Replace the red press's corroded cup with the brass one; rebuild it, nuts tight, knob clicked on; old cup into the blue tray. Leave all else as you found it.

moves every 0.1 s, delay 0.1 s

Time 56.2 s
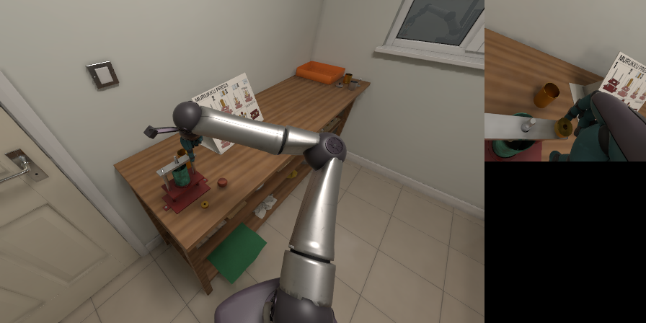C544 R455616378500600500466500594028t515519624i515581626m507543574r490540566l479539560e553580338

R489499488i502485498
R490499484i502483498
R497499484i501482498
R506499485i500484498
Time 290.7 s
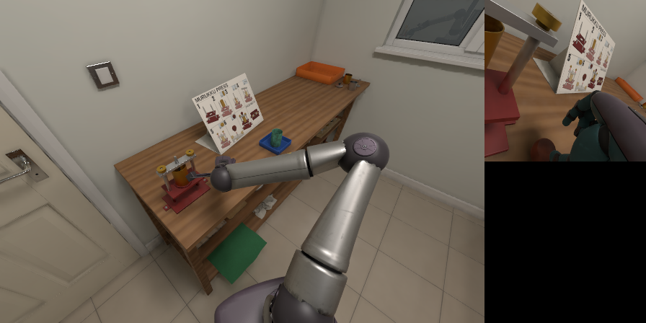C544 R481649382498596529494471595025t515519624i515574625m507543574r490540566l479539560e567573328

R501502499500500499500
hold
hold
Ri500501500
Rt500496501i500506501m499500505
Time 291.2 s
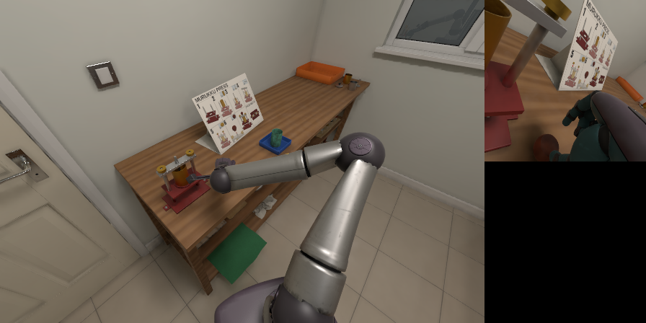C544 R481649382498596529493471595025t515519624i515575625m507543574r490540566l479539560e567573328

Rt500486502i503516502m498505524
Rt500476500i505525500m498528543
Rt500475498i507523498m501552543
Rt500482497i504513497m502556525
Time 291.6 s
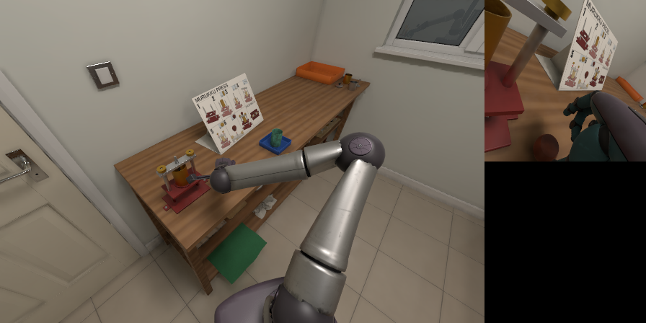C544 R481649382498596529493471595074t515496625i521600626m506569619r490540566l479539560e567573328

Rm500534505
Rm500516499
Ri501501500
R500501499t500506501i501490501m500491500
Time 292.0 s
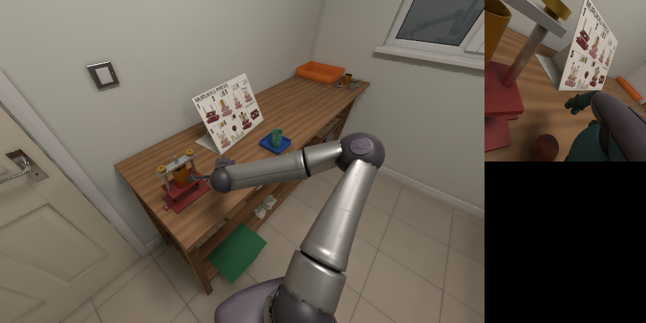C544 R481649382498596529493471595096t515488623i523606624m506606625r490540566l479539560e567573328

R500505499t500512501i500484501m500487500
R500510499t500515501i500486500m500487500
R500514499500499501500t500513500i500490500m500489500
R500515499t500506500m500495500
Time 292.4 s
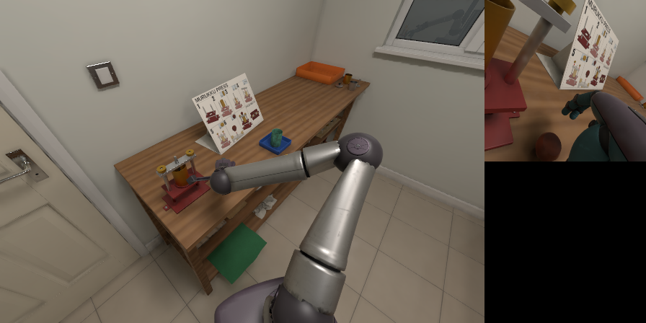C544 R481652382498596529493471595071t515503624i524589625m506590625r490540566l479539560e566575330

R500513499i500499500m500499500
R500511499t500512500i500494500m500496500r500500499l500500499
R500511499t500502500i500499500m500499500r500501500l501500500
R500510499t501512500i500493500m500493500r500501499l500500499
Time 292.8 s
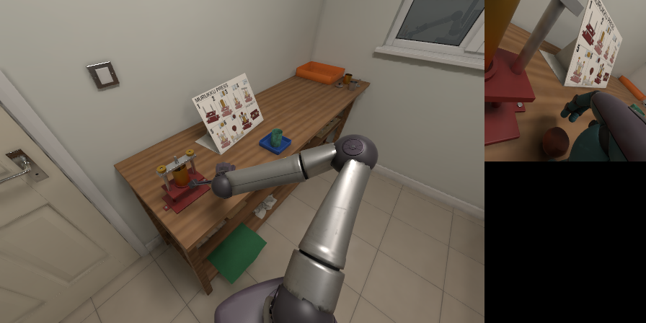C544 R480657382497596529493471595059t515511624i524583625m506586625r490540565l479539559e566577331

Rt500497500i500502500m501500500r500500501l500500501
R501503499t500496500
Rm500502500
R501500499
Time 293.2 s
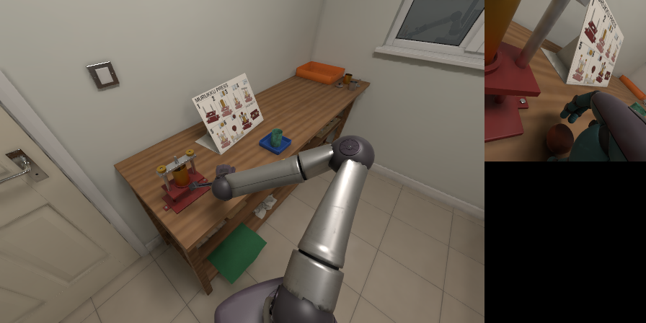C544 R481659382497596529493471595061t515509625i524585625m507585625r490540566l478539560e566578332

hold
Rt500501500i500499500m500499500
Rt500505500i500495500m500495500
hold
Rt500505500i500495500m500495500
Rt500504500i500495500m500495500
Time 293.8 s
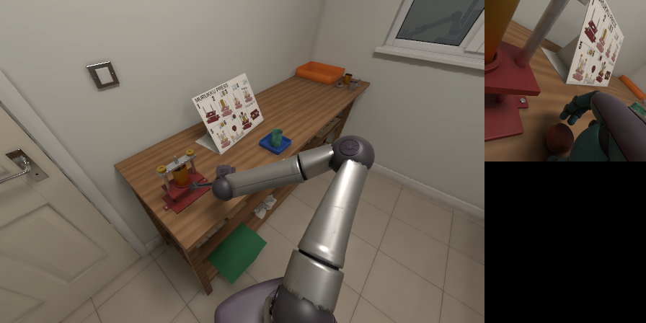C544 R481659382497596529493471595051t515514625i524579625m506579625r490540566l478539560e566578332

Rt500504500i500495500m500495500
Rt500504500i500495500m500495500
Rt500504500i500495500m500495500
Rt500504500i500495500m500495500
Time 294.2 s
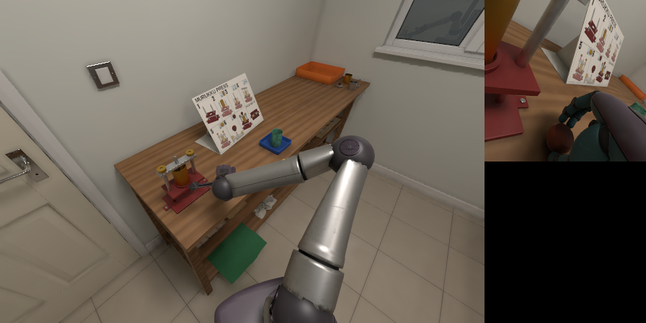C544 R481659382497596529493471595041t515518625i524573625m506574625r490540566l478539560e566578332

Rt500504500i500495500m500495500
Rt500501500i500499500m501500500
Rt500510498i499495499m500497499r500500499l501500499
Rt501519496i499492498m500493497r500500497l501500497
Rt502524494i499488497m499489496
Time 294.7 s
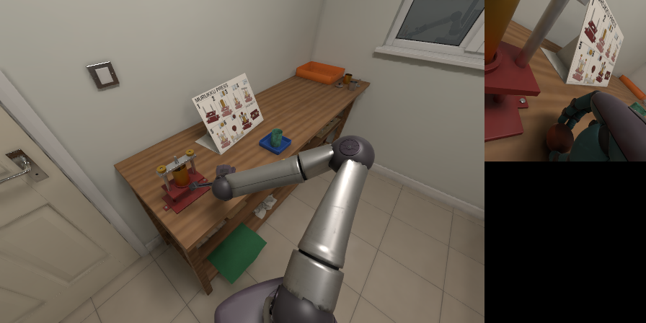C544 R481659382497596529493471595036t515521624i524572626m506571625r490540564l479539558e566578332

Rr500500497l501500497
R500495499t502523494i498487497m499488497r500500497l501500497
R500489499m500489497r500500497e502497497
R500482499r500500497l500500498e503493493
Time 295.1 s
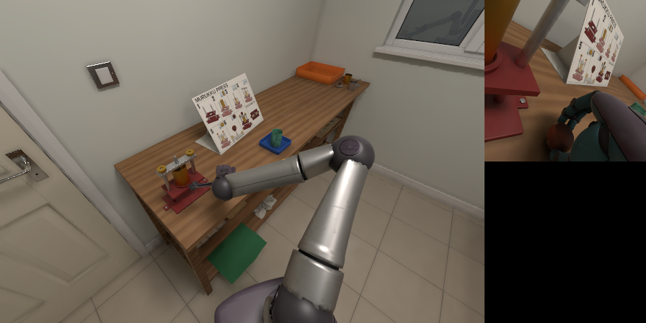C544 R480657382497596529493471595035t515521624i524571625m506570625r490540561l480539555e566578332

R501478500r500500497l500500498e504490491
R501481500e502491492
R500488499r500501498l500501498
R500495499
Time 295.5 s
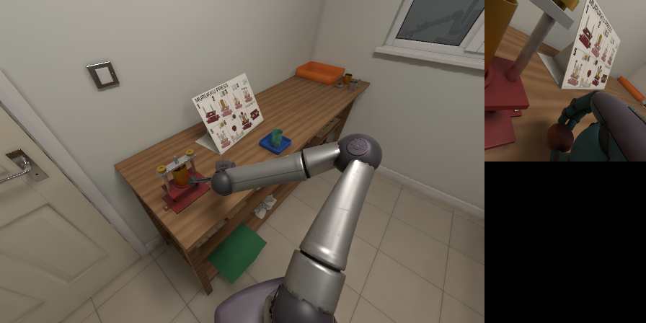C544 R480651382497596529493471595035t515521624i524571625m506570625r491540558l479539553e567575329

hold
Rr499501499l500501499
hold
R501497499
R501487499500499500500r500501499l500501499
R500475499501498500500
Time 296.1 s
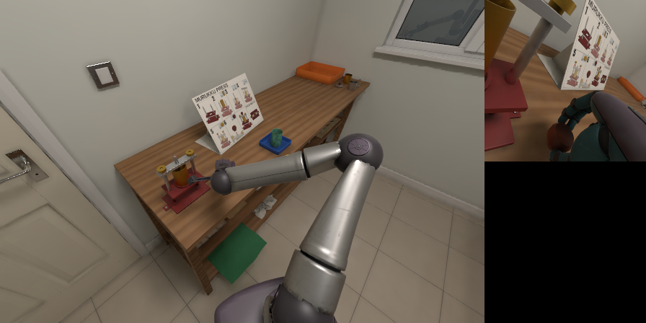C544 R480651382497596529493471595035t515521624i524571625m506570625r490541557l478541551e567574328

R498459499501496500500
R495447497501494500500e508479476
R491438496501493500500e508479475
R486434494501493500500e504481478
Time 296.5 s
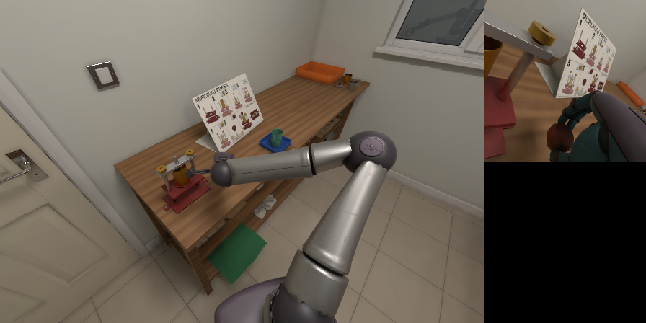C544 R479637382496595530488470595035t515521624i524571625m506570625r490542556l478542551e570567321

R480434493501493500500e498482483
R474437491500492499500e491484489
R467441489500492499500e484486495
R460447487500492500500e476487501
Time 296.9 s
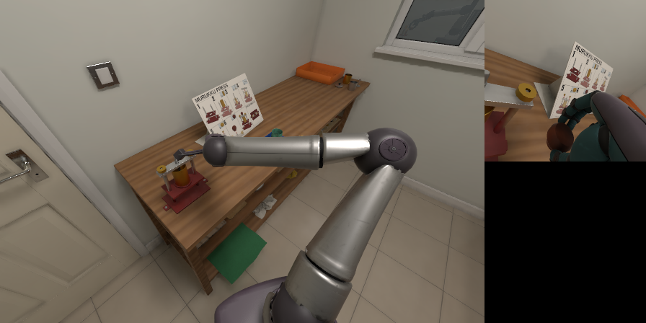C544 R472615380494595530480470593035t515521624i524571625m506570625r490542556l478542551e568561316

R451455484501492500500e468488506
R446465482501493500500e461489509
R444481482501493500500e458493512
R449497483501494500500e460497513
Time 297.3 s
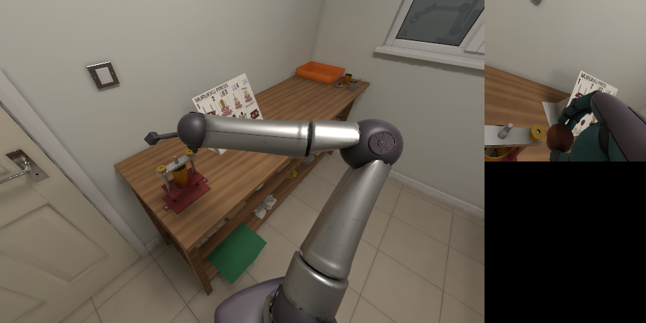C544 R455600375492595530471469591035t515521624i524571625m506570625r490542556l478542551e556557319

R465511488500495500500
R482516493
R496513497
hold
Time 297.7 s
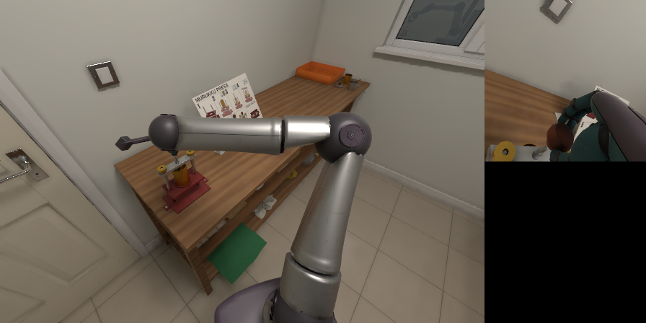C544 R444604371491595529466469589035t515521624i524571625m506570625r490542556l478542550e549558322

hold
hold
hold
R501500500
R501501500501500500500
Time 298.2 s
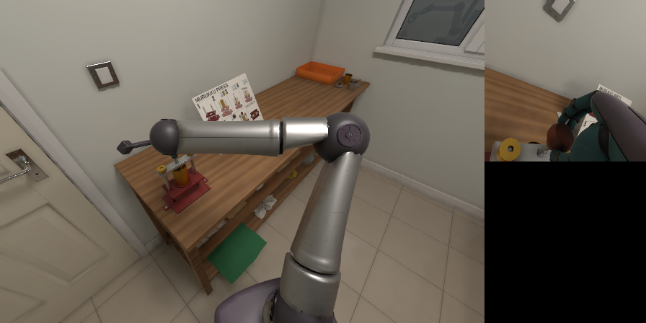C544 R444605371490595529466469589035t515521624i524571625m506570625r490542556l478542550e549558322

R501503500
R501504499
R501506499
R501506499
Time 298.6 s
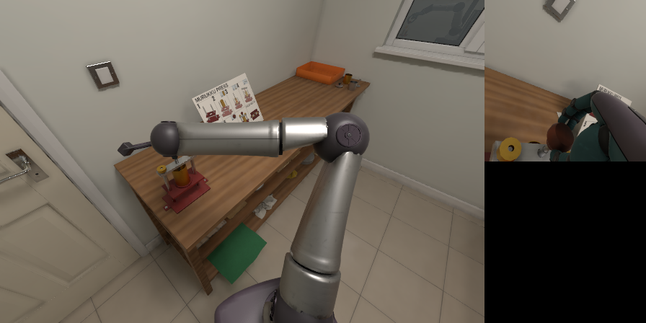C544 R444606371491595530466468589035t515521624i524572625m506570625r490542556l478542550e549558322

R501506499
R501499499
hold
hold
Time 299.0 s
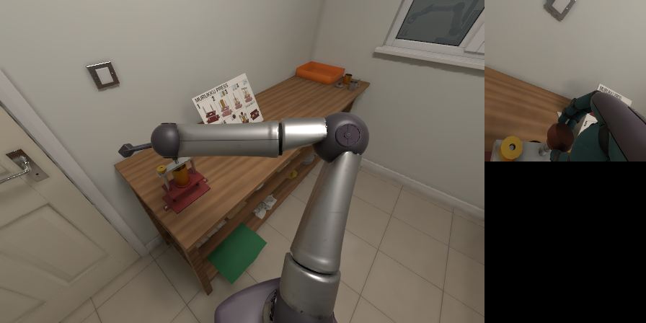C544 R444606371491595530466469589035t515521624i524572626m506571625r490542556l478542550e549558322

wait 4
R501501499
hold
Rt503522494i499486496r500501500
R501502499
hold
R501501499
R501500500
hold
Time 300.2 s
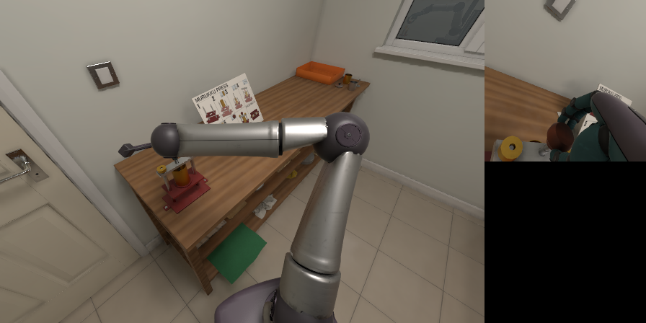C544 R444606372491595530466469589035t515521624i525571625m506571625r490543556l478542550e548558322

R501499499
R501498498
R502499498
R501498498
R500498498
hold
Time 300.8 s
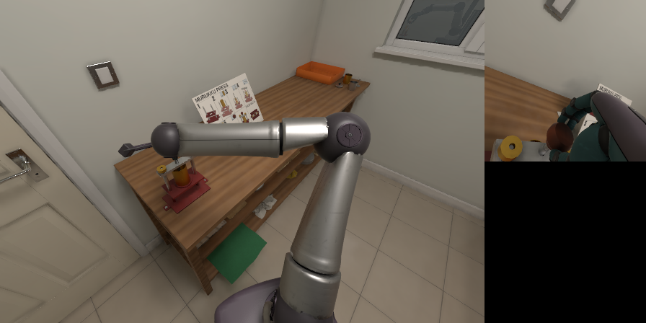C544 R444606371491595530466469589035t516521624i525571625m506570625r490543556l478542550e549557322

R500500498
R501502499
R501503499
R501503499
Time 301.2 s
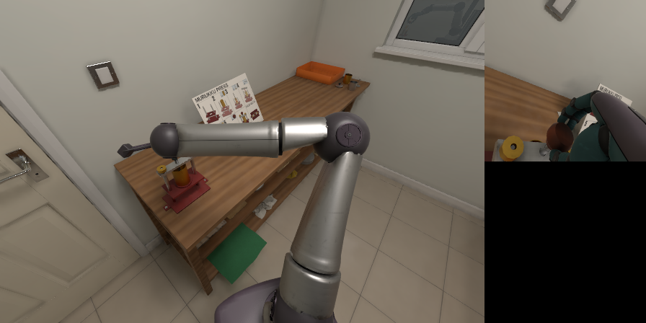C544 R444606371491595530466469589035t516521624i525571625m506570625r490543556l478542550e548557322

R501503499
R501503499
R501503499
R501503499
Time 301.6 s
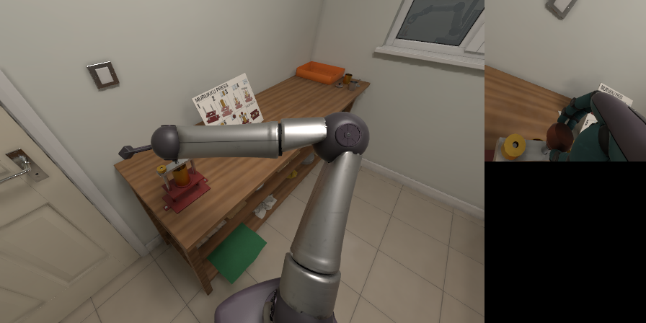C544 R444608371491595530466469589035t516521624i525571625m506570625r490543556l478542550e548557322

R501503500
R501503500
R501502499
R501502499
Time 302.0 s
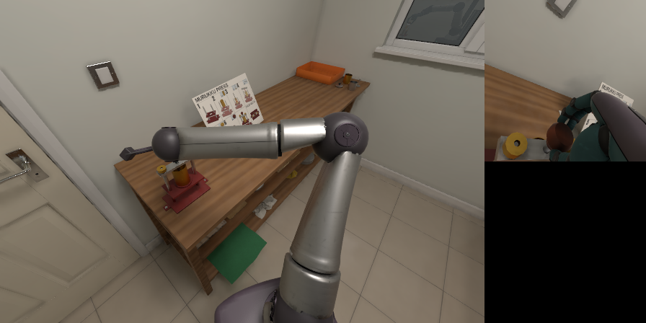C544 R444609371491595530466469589035t516521624i525571625m506570625r490543556l478542550e548558322

R501502499
R501503499
R501503499
R501503499
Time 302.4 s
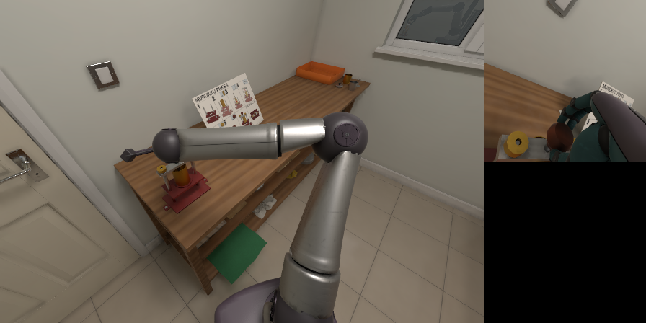C544 R444610371491595530466468589035t516521624i525571625m506570625r490543556l478542550e548558322

R501504499
R501504499
hold
R501503499
R501502499
hold
R501499499500500500500
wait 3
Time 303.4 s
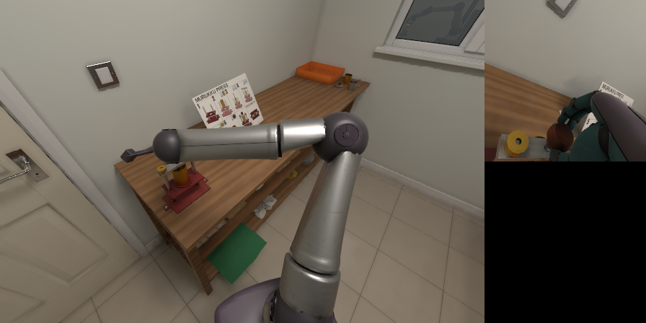C544 R444610371490595530466468589035t516521624i525571625m506570625r490543556l478542550e548557322

hold
R501502499
R500505499
R500507499
R501509499
hold
Rt503521495i497485497m500488496
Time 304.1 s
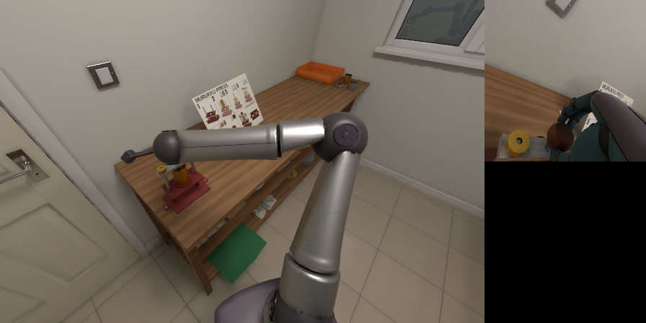C544 R443610371490595531467468589035t515522624i525572625m506571625r490543556l478542550e548558322

R500507500
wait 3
R501503500t501511498i499492498m500494498
R501499500t500501500i500500501m500499500
R500498500t500498500i500502500m500502500
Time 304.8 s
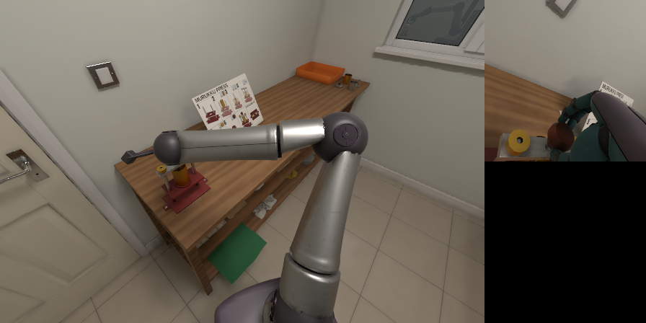C544 R443610371490595531466468588036t515521624i524572625m506572625r490543556l478542550e548557322

R500496500t500496500i500504500m500504500
R501485499t500490500i500510499m500511500r500499502l500499501e501499499
R502470498500500501500t500482500i500516500m500517500r500497503l501498505e504496495
R508456492499500502500t500487500i500512500m500513500r500498506l500499504e512494489
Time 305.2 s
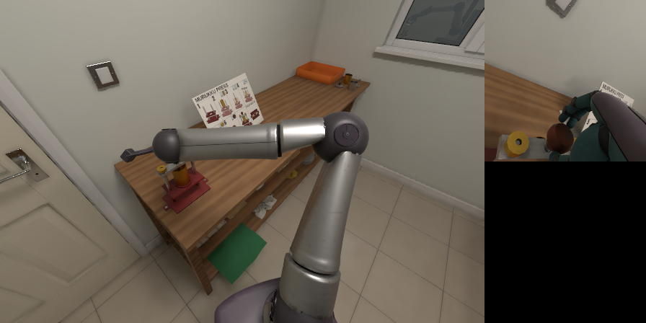C544 R444608371490595530466468589052t515513624i524581625m506580625r490542557l478541551e549557321

R515449484497499504500t500494500m500506500r500499504l501498504e521493484
R525450473495499505500r500500503l500499504e531495481
R531456466495499506500r500500502l501499504e537499480
R531471466495499505500r500500502
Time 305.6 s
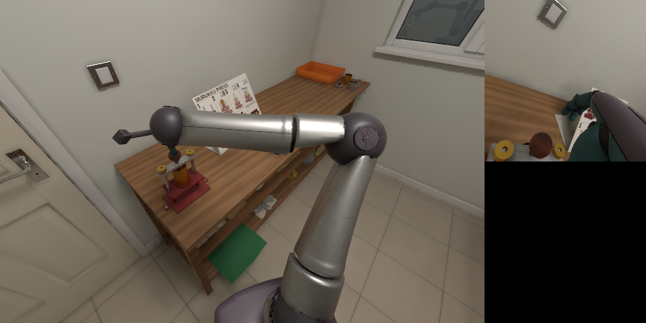C544 R450590363485595526467470590071t515504624i524590625m506589625r490540563l479539558e558555315

R526485471497499504500r500500502
R516495482498499502500r500500502
R508499491r500500502
hold
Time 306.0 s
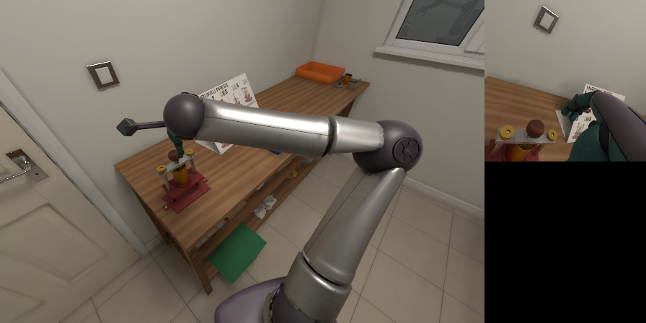C544 R456586356481595523467472590071t515504624i524590625m506589625r490540565l479539559e565556312

Rl500500501
hold
hold
hold
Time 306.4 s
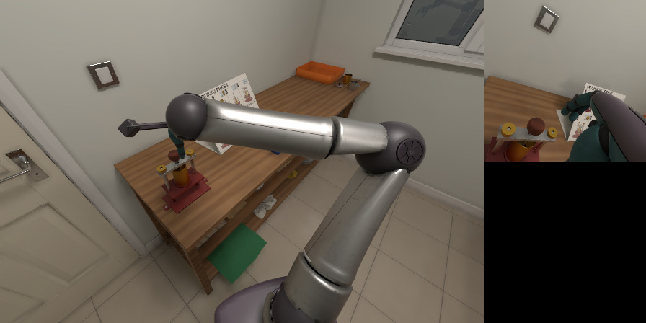C544 R456586356481596523467472590071t515504624i524590625m506589625r490540566l479539560e565556312

hold
hold
hold
hold
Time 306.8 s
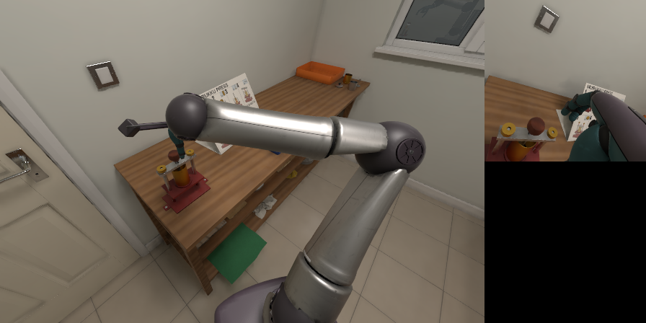C544 R456586356481596523467472590071t515504624i524590625m506589625r490540566l479539560e565556312

done
